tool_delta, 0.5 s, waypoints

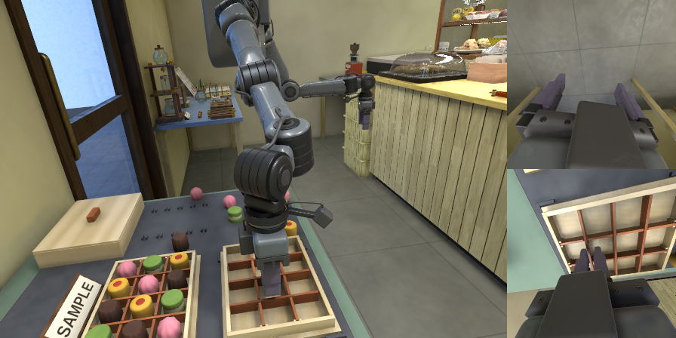R -2 386 403, -1 100 0, -12 0 99, 14. L 520 430 1488, 0 100 0, -14 0 -99, 94. Base. Camera 1369, -3 39 92, 100 8 0

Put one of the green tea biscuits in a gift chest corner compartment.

R527691485499509499535 L500499500 B500500500
